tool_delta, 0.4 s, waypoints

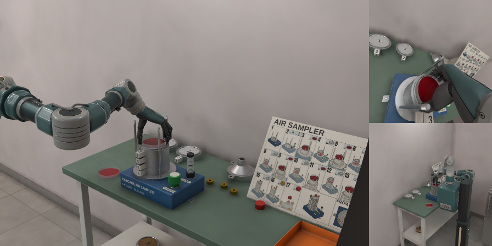R -117 587 1406, -1 100 2, 93 0 37, 81, tips 15 -1 125, 21 94 126, 4 96 125, -13 92 122, -27 93 108. Base. Camera 772, 0 35 94, 100 1 0

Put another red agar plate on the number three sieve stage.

R500500501500500500508t500495500i500506500m500505500r500506500l500505498 B500500500
